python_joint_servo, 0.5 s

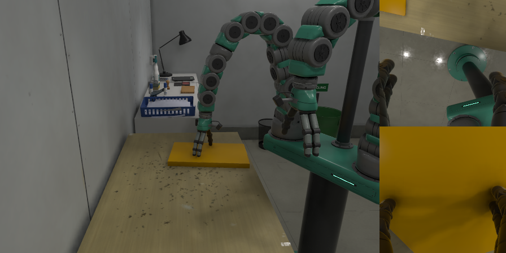R joints 24 6 1 33 2 9 -56, 436 -366 27, 6 3 -100, 86 50 7, 126, tips 0 -75 145, 12 74 147, -12 74 147. L joints -12 2 7 23 -13 27 80, 500 180 281, 0 0 -100, -37 -93 0, 126, tips 0 75 146, 12 -74 147, -12 -73 146. Camera 1152 672 610, -49 -80 -35, -85 53 0
right.servo_j([0.412, 0.108, 0.023, 0.582, 0.027, 0.150, -0.979])
right.gripper.move(0.126)
right.move_thumb(0.000, -0.075, 0.145)
right.move_index(0.012, 0.074, 0.147)
right.move_middle(-0.012, 0.074, 0.147)
left.servo_j([-0.209, 0.044, 0.116, 0.398, -0.235, 0.473, 1.401])
left.gripper.move(0.126)
left.move_thumb(0.000, 0.075, 0.146)
left.move_index(0.012, -0.074, 0.147)
left.move_middle(-0.012, -0.073, 0.146)

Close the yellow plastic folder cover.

right.servo_j([0.429, 0.112, -0.001, 0.579, 0.104, 0.152, -0.865])
right.move_thumb(0.000, -0.075, 0.146)
right.move_index(0.012, 0.070, 0.149)
right.move_middle(-0.012, 0.072, 0.148)
left.move_thumb(0.000, 0.074, 0.146)
left.move_index(0.012, -0.073, 0.146)
